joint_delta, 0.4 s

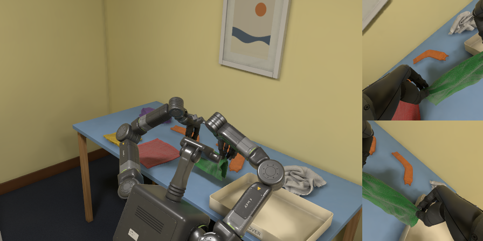R joints 155 9 -77 87 -90 103 -102, 524 40 970, 0 0 -100, 100 0 0, 0, tips 17 33 124, 22 49 125, 5 47 125, -12 47 122, -27 49 110. L joints 150 53 -71 105 92 -106 51, 525 243 970, 0 0 -100, -100 0 0, 1, tips 17 -35 125, 23 -52 126, 6 -50 126, -12 -47 122, -28 -49 109. Torso joints 29. Base. Camera -592 -759 1721, 66 64 -40, 71 -71 3

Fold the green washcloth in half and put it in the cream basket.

R501494499495500500500500t502531486i497482491m500492496r500501500l500500500 L498506501500500501496499t502467485i496521490m499510495r500499500l500499500 B500473500
